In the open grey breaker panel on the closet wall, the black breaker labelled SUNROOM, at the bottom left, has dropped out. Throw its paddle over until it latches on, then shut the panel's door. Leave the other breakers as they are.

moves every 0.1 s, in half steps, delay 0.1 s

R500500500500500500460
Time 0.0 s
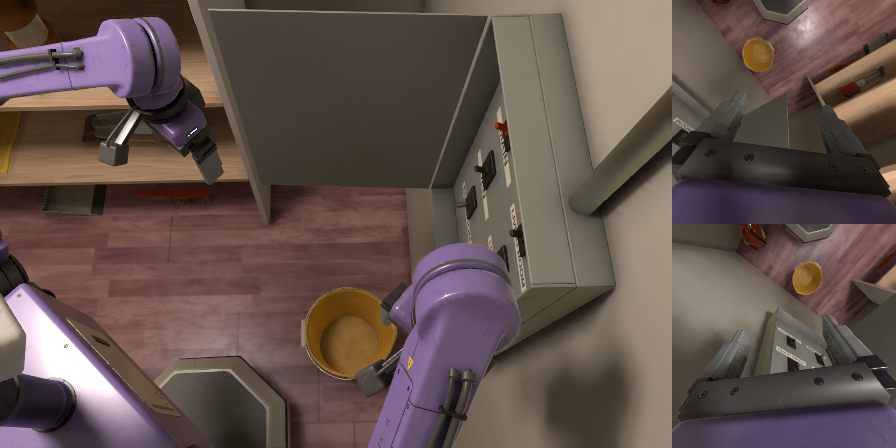C569 R525670279500600500425500567094e495658214 L446682348500600500425500566094e367657350

R497510512498498494460 L493500513498498498500
R495528533493494487460 L484502531491496493500
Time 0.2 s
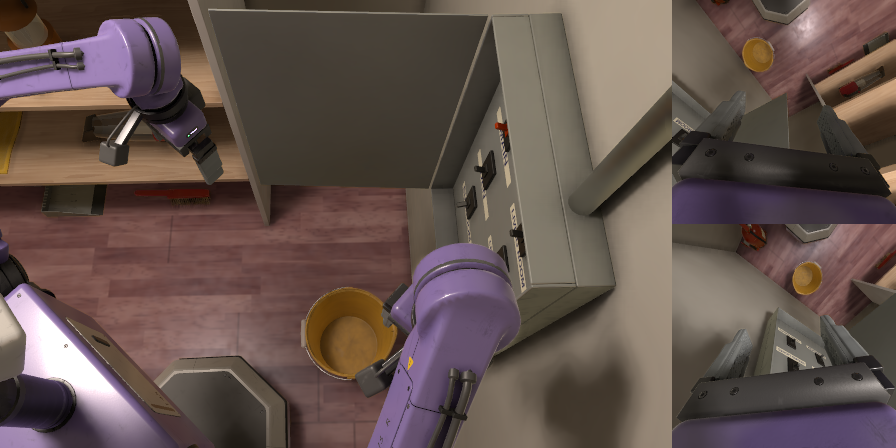C569 R525670279500600500425500567074e495658214 L446683348500600500425500566094e367657350

R491552559486488479460 L475502558487492489500
R488570581482482471460 L466504583483492485500
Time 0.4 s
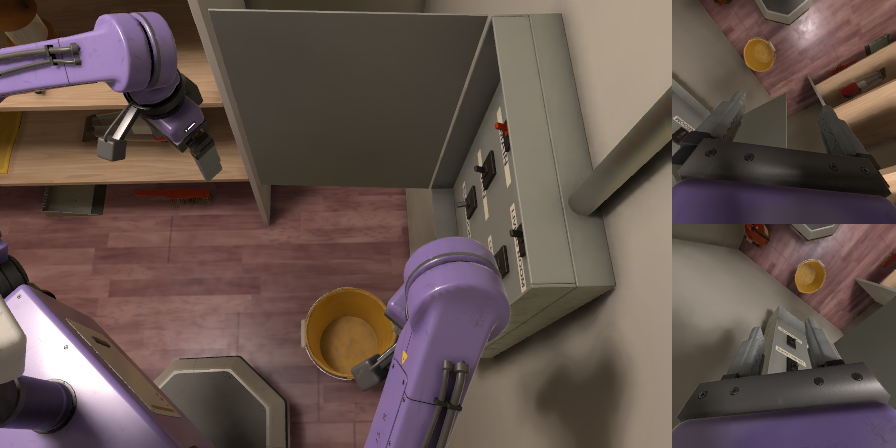C569 R524672281504600498424504565037e495659215 L445682350502600498424503565094e366658351

R488582595479480466479 L464506603481490485500e460540547
R490586601479478462500 L467508613481490485500e466546549
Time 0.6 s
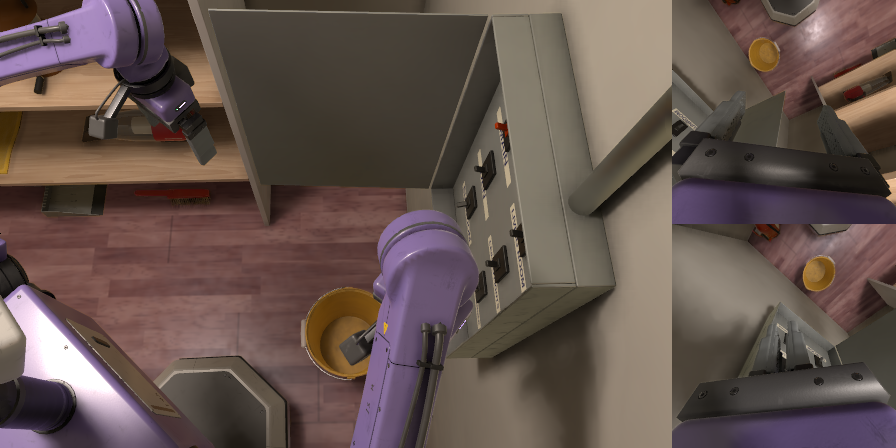C569 R523678288512599493422514561000e498660218 L442683357506600493423509563094e362660354

R492588599479478460500 L475510616481490485500
R496588597479476460500 L485510618481488483500
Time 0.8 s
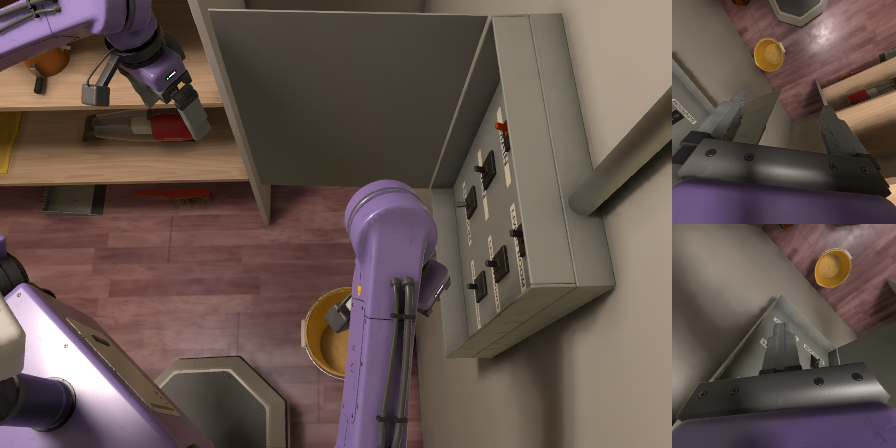C569 R522685297524596488421526555000e500661223 L439683367511599487422516560094e359664358

R497588594479476460500 L501512614479488484500
R501588594479476460500 L517514607476486482500
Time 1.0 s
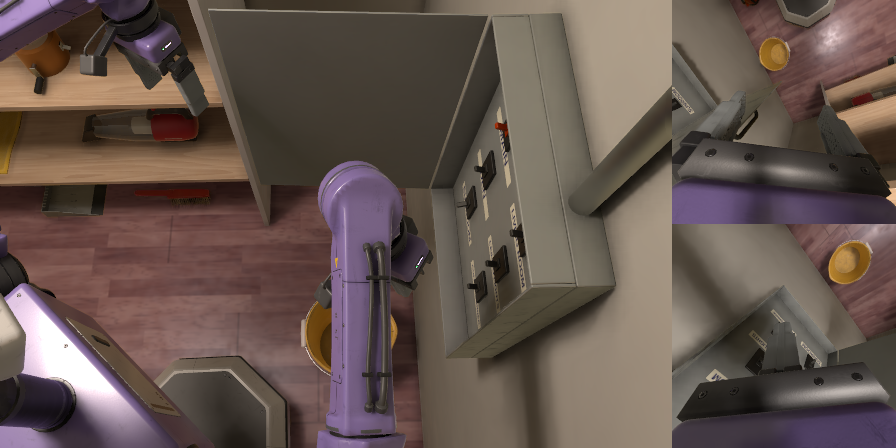C569 R522692304535592484421539548000e500661230 L438684376516597482421523556094e358667361

R503588594479476462500 L539516591476486480500
R507588592481474461500 L560516567476486480500e556532526
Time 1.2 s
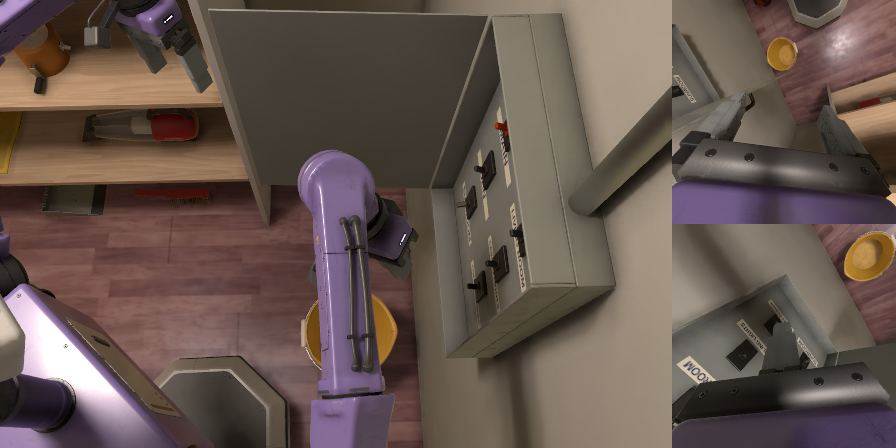C569 R522699312547586481423550540000e500662238 L439685385521595476420531552094e360670364

R509586590481474461500 L577514538476486480500
R513586585481474459500 L589512511476488480500
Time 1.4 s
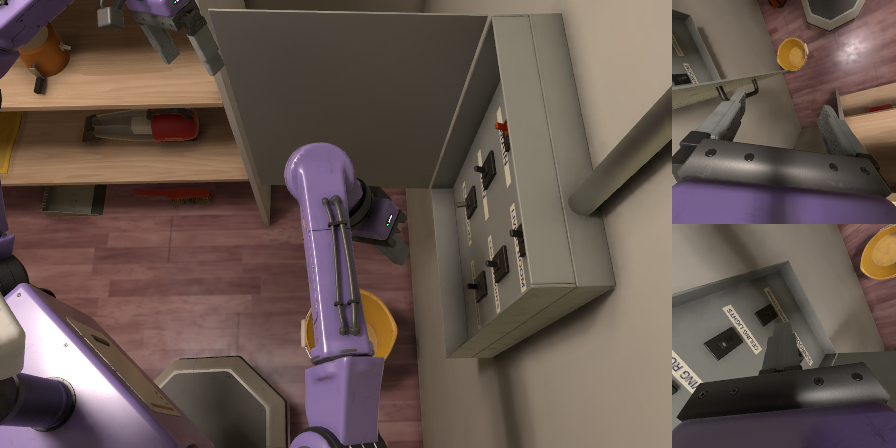C569 R523706320557580479427560531000e500664245 L444687391528592471420539546094e364672366

R516584581483474459500 L588508491480488481500
R520582581483474459500 L577506482483490485500
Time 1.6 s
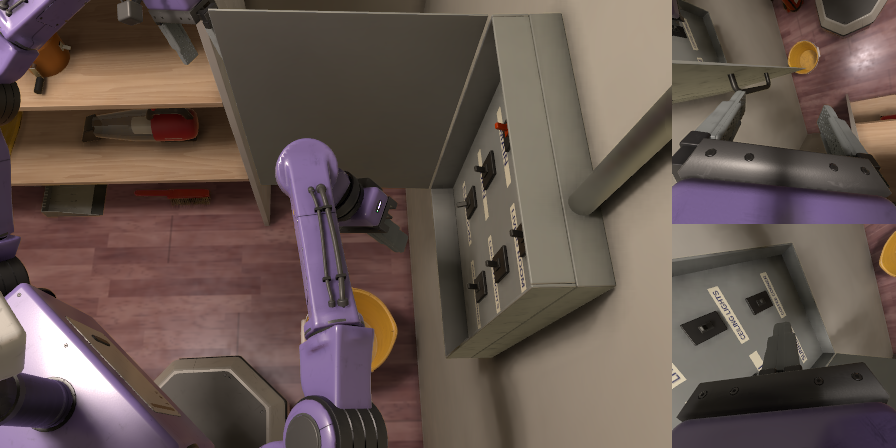C569 R524713327567572480432570523000e498666253 L451688392534588466421546540094e369675367

R522580578485472459500 L555502482489494489500
R526578576487472457500 L531500487494496494500
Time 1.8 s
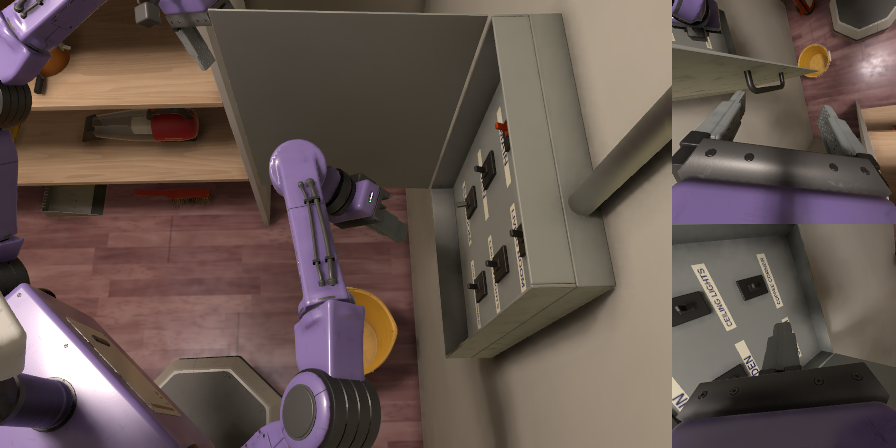C569 R525720333576563481439578514000e497669260 L457688390538585463422551536094e373676367

R532576572489472457500
R535572565493472456500
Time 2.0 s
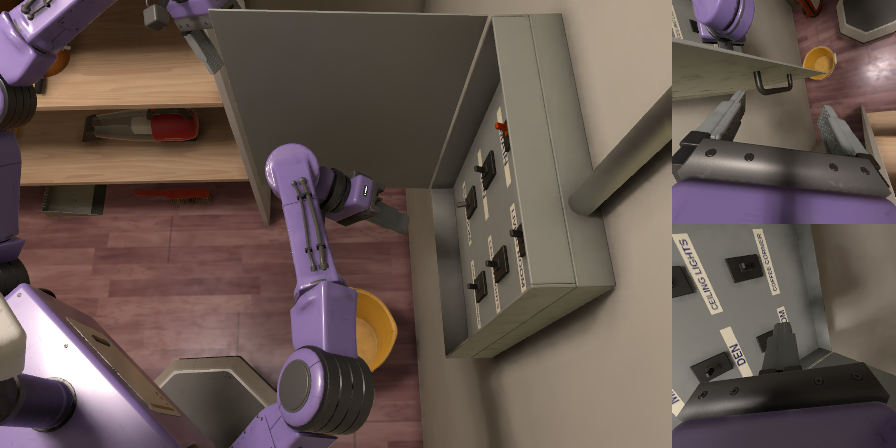C569 R527727339584553485448585507000e495673267 L460688389540583461422553534094e374676367

R538562555497474458500e504560546 L500500498
R540550545501478460500e518564531
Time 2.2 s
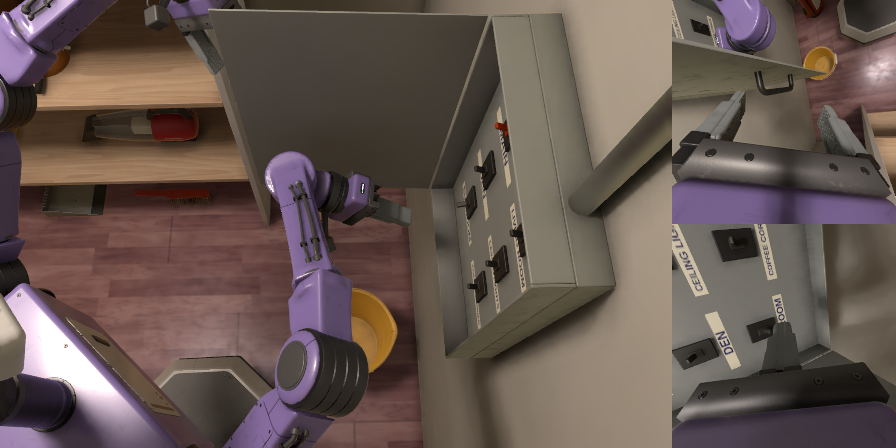C569 R530733345590542491458591501000e494677272 L460688389540583461422553534094e374676367

R533532532503484468500e522554518 L500500498
hold
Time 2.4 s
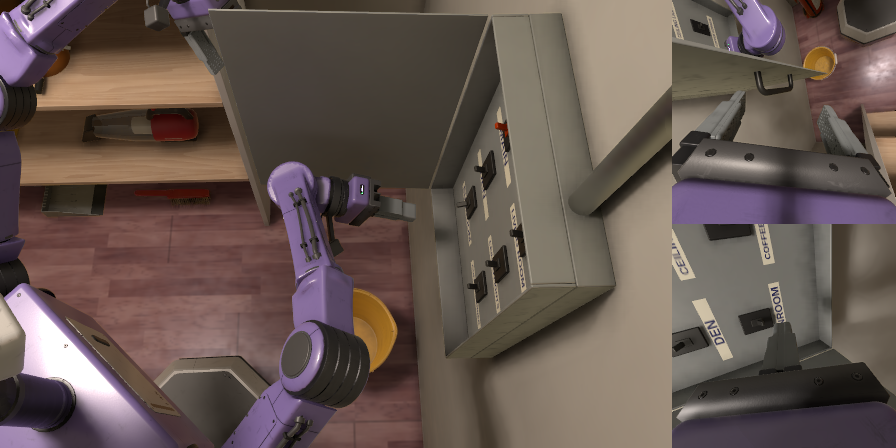C569 R533737349595532497468595499000e495682275 L460688389540583462422553534094e374676367

R510504505
R502500500502498498500
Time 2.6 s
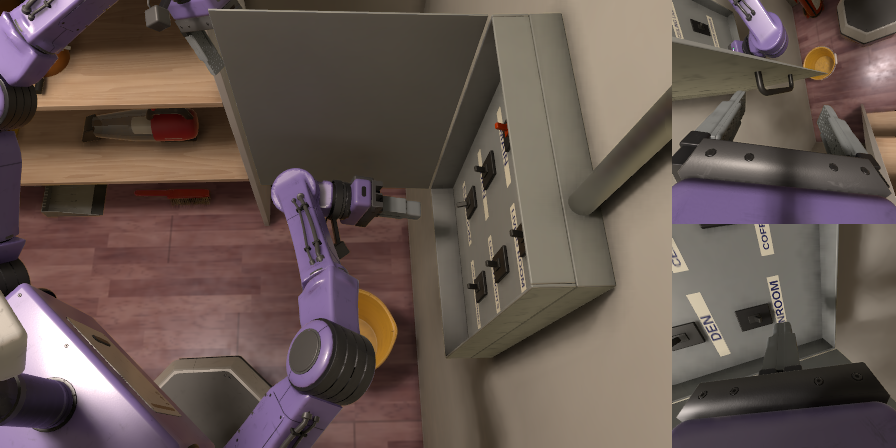C569 R535738350596527499473596499000e497686277 L460688389540583462422553534094e374676367

hold
hold
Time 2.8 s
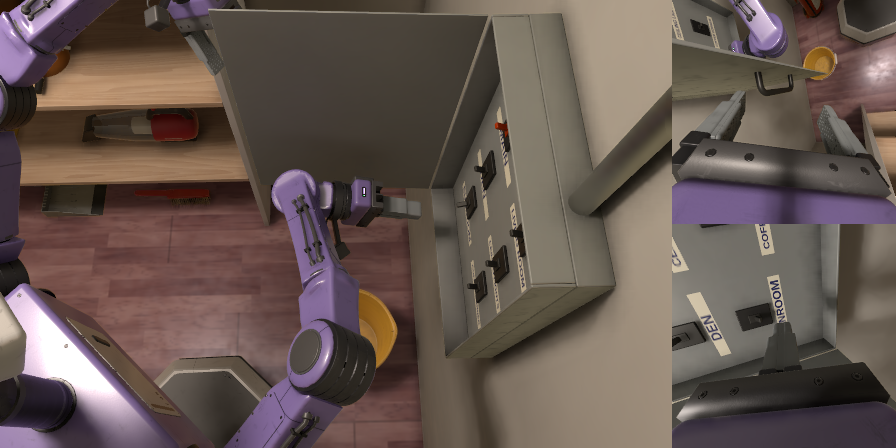C569 R535738350596526500474596499000e497687277 L460688389540583462422553534094e374676367

R516502505e512514497
R535504509e522528496
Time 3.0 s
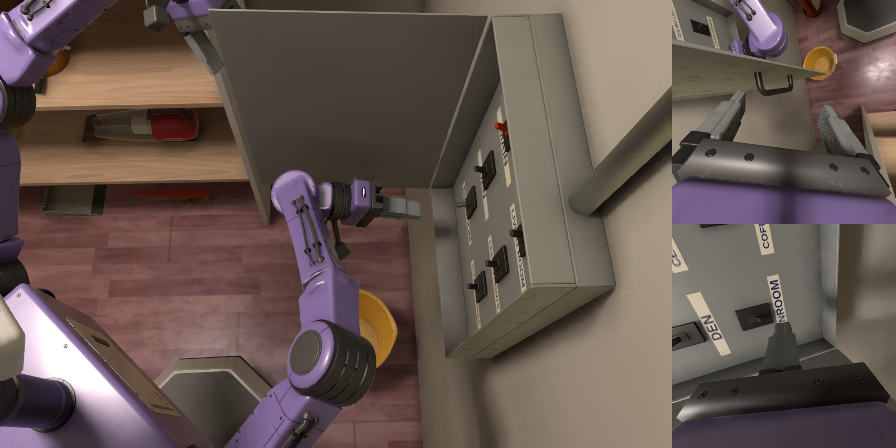C569 R535738350596526500474596499000e497687276 L460688389540583462422553534094e374676367

R555506508e537542489
R567506505e545548482
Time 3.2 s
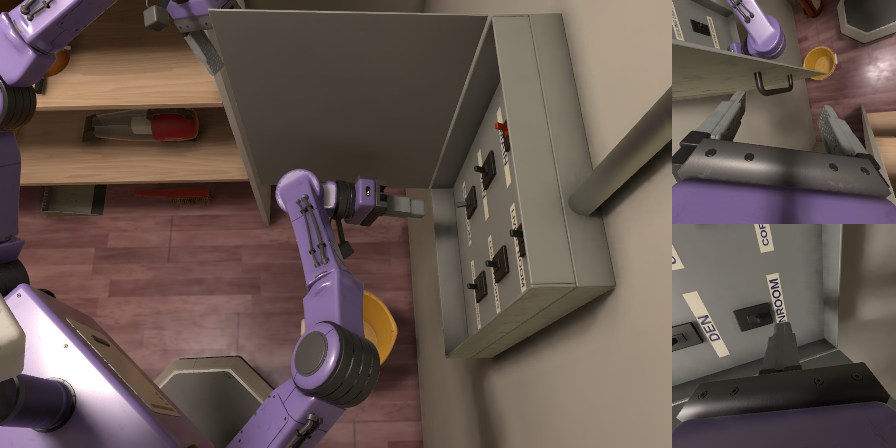C569 R538738351596527500473596500000e498688276 L460688389540583462422553534094e374676367

R568506501e545548480
R564504499e539544481
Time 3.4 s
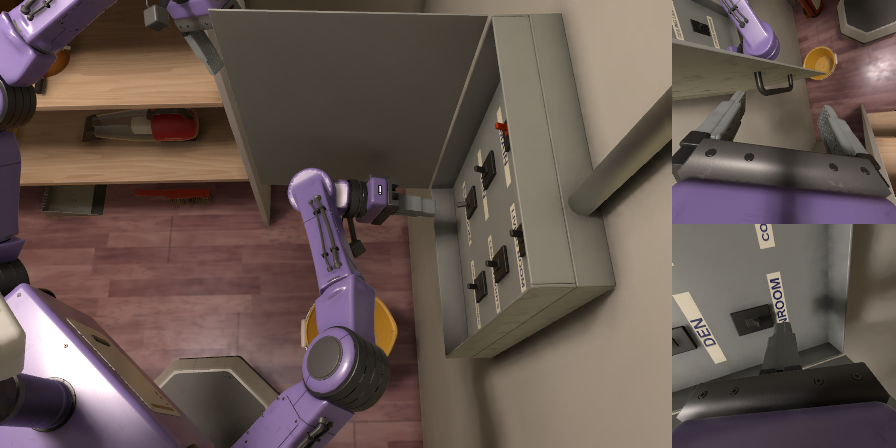C569 R543739351596527500473596500000e502692275 L460688389540583462422553534094e374676367

R552502498e529534484
R540500499e521526486
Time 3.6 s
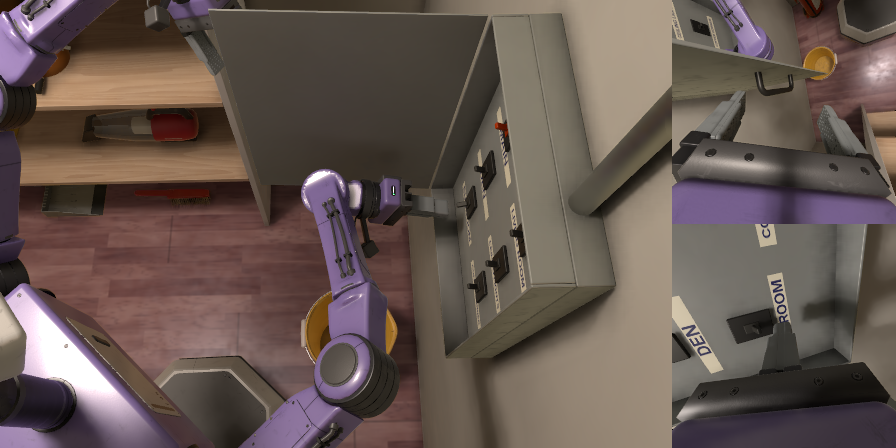C569 R548739351596527500473596500000e505696274 L460688389540583462422553534094e374676367

R526494500e513516491
R516490499
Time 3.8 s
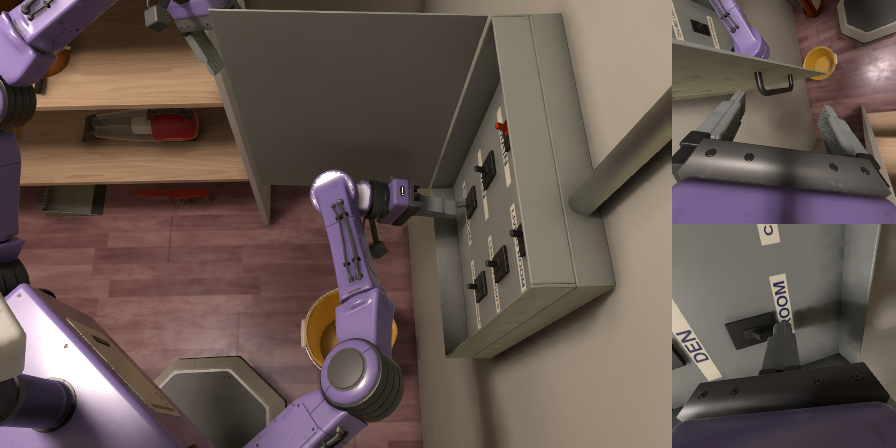C569 R552739351596527500473596499000e507698272 L460688389540583462422553534094e374676367

R508482499
R504476500
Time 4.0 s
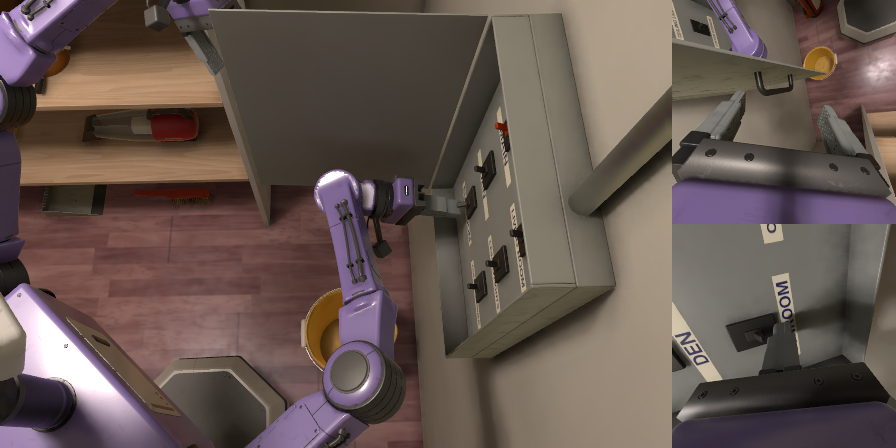C569 R553739351596527500473596500000e508699272 L460688389540583462422553534094e374676367

R498472500
R496470500
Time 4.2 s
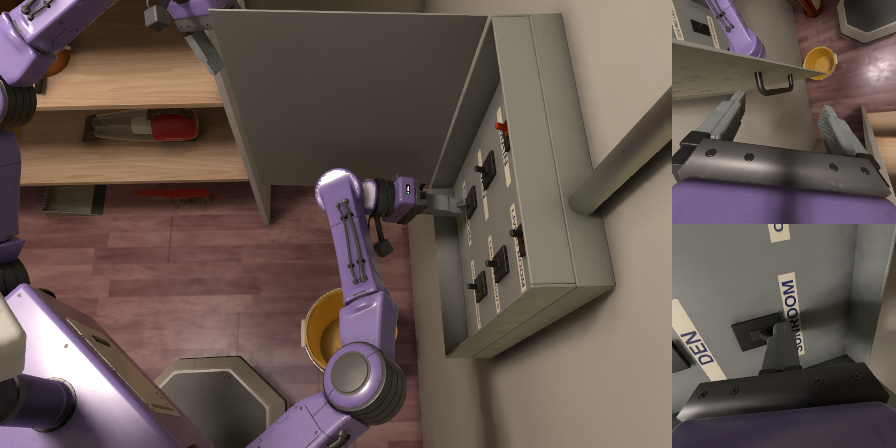C569 R553737351596527500473596499000e508698271 L460688389540583462422553534094e374676367

R496472500
R496468500
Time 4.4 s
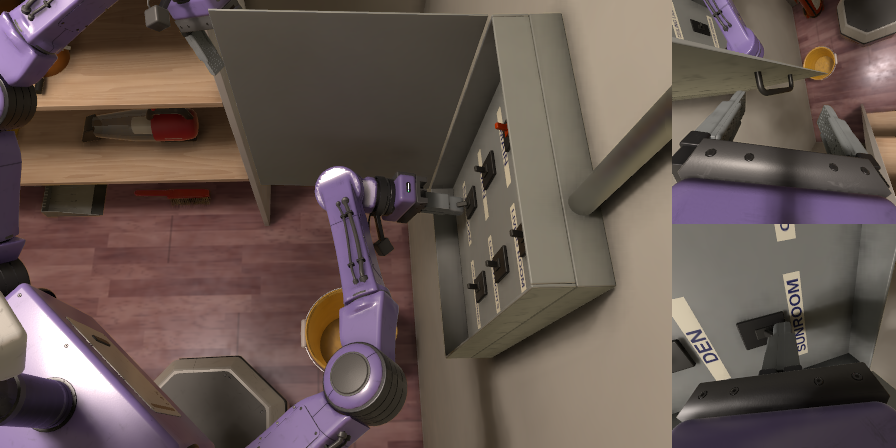C569 R553736351596527500473596499000e508698271 L460688389540583461422553534094e374676367

R496468500
R496472500
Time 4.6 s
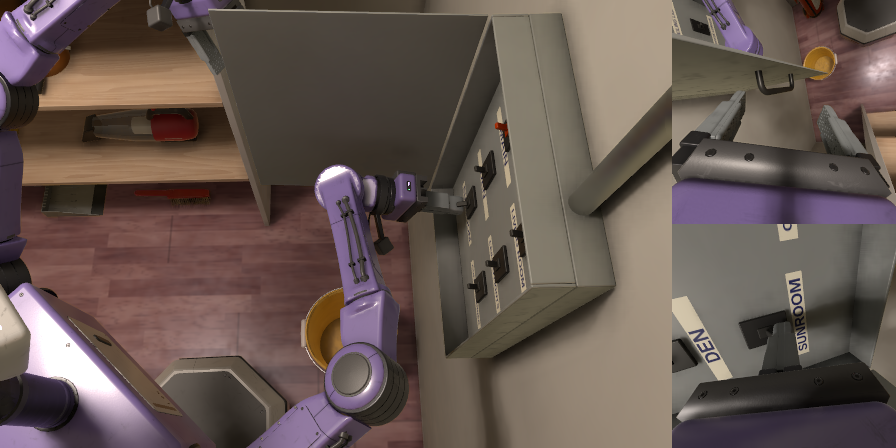C569 R552734351596528500472596499000e508697271 L461689389540583461422553534094e374676367

R496496498
R490514499
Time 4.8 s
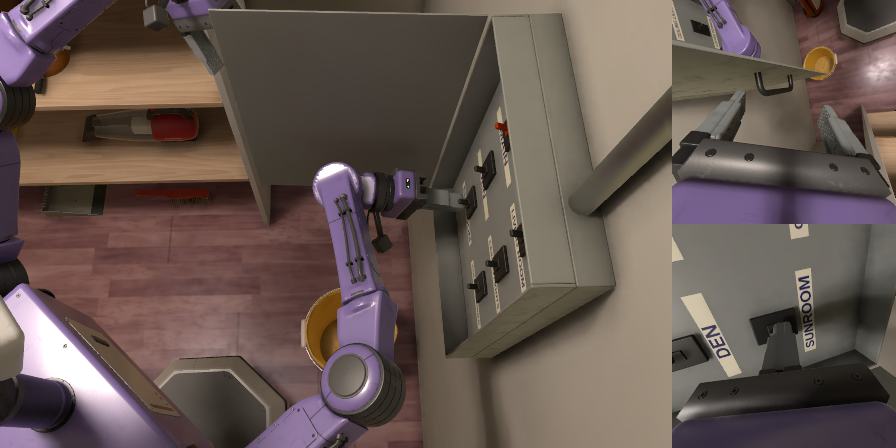C569 R552732351596527500473596500000e508696271 L460688389540583462422553534094e374676367

R474518500
R456514500
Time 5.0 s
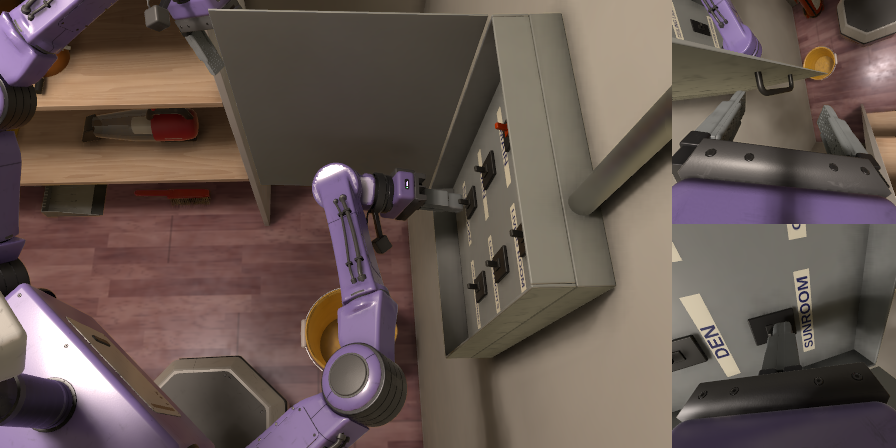C569 R552733351596527500473596500000e508696271 L460688389540583462422553534094e374676367

R440506501
R434498499
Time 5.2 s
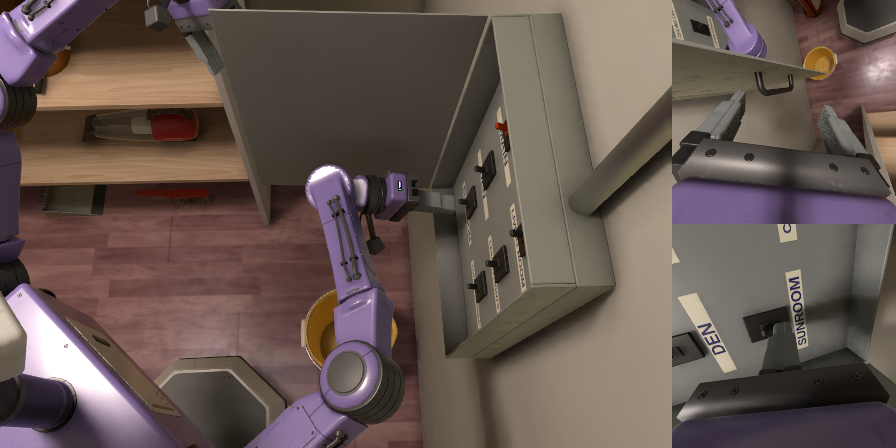C569 R548734351596527500473596500000e507696271 L460688389540583462422553534094e374676367

R448498500
hold
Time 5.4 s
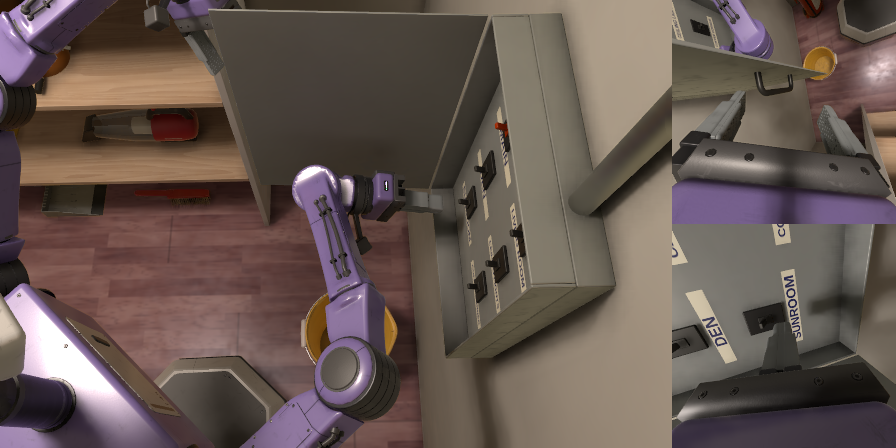C569 R542734351596526500474596500000e505694272 L460688389540583461422553534094e374676367

hold
hold
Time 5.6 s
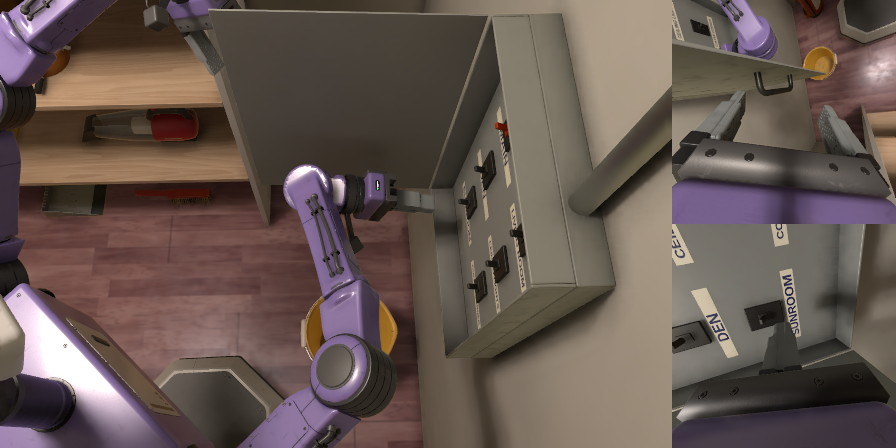C569 R540734351596526500474596500000e504693273 L460688389540583461422553534094e374676367

hold
hold
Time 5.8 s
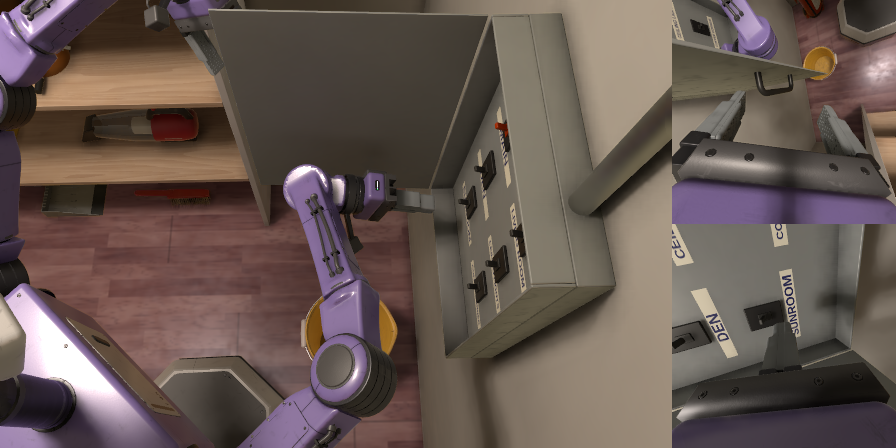C569 R540734351596526500474596500000e504693273 L460688389540583462422553534094e374676367

R486492475500502500540
R470486450502504502540 L502500498
